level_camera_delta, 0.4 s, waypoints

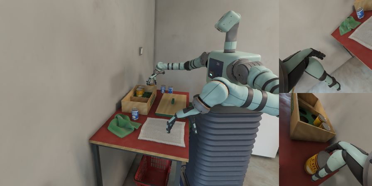R 127 485 1594, 0 100 0, -91 0 -40, 80, tips 13 -7 104, 18 86 105, 4 86 106. L 164 351 534, 0 100 0, 98 0 -19, 81, tips 13 10 103, 18 -89 104, 3 -90 105. Base. Camera 564, 0 34 94, 100 0 0

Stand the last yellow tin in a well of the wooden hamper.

R500501500500500500491t500506500i500497500m500496500 L500500500500500500500 B500500500
